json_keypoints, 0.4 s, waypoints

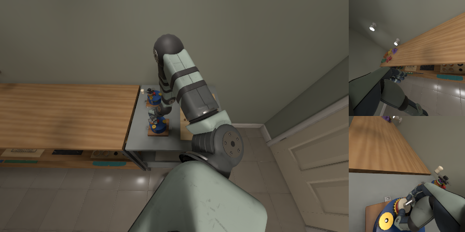R 450 -306 93, 0 26 -97, 95 -30 -8, 14, tips 14 20 91, 14 56 92, 5 37 57, -8 35 51. L 512 277 422, 0 0 -100, -100 0 0, 81, tips 13 10 103, 18 -89 104, 3 -89 105, -11 -90 102. Base. Head -54 55. Camera 97 -58 734, 33 -46 -82, -81 -59 0
{"right": {"points": [450.1, -336.8, 208.5, 433.5, -300.8, 94.0, 466.2, -311.1, 91.1], "thumb": [14.2, 19.6, 90.7], "index": [14.2, 56.4, 92.0], "middle": [5.2, 36.6, 57.4], "ring": [-8.3, 34.8, 50.8]}, "left": {"points": [511.8, 277.4, 541.9, 461.2, 277.4, 422.0, 561.8, 277.4, 421.8], "thumb": [12.6, 10.3, 103.3], "index": [17.7, -89.0, 104.3], "middle": [3.4, -89.5, 105.3], "ring": [-10.6, -90.1, 102.1]}, "base": [0.0, 0.0, 0.000], "head": [-0.945, 0.961]}

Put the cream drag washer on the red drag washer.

{"right": {"points": [449.5, -336.4, 203.9, 433.9, -300.6, 89.3, 464.8, -310.4, 86.6], "thumb": [13.9, 20.9, 89.8], "index": [14.3, 55.0, 91.2], "middle": [5.2, 36.6, 57.5], "ring": [-8.3, 34.8, 50.9]}, "left": {"points": [511.2, 277.6, 542.1, 460.5, 277.6, 422.2, 561.1, 277.6, 421.9]}, "base": [0.2, 0.1, 0.000]}
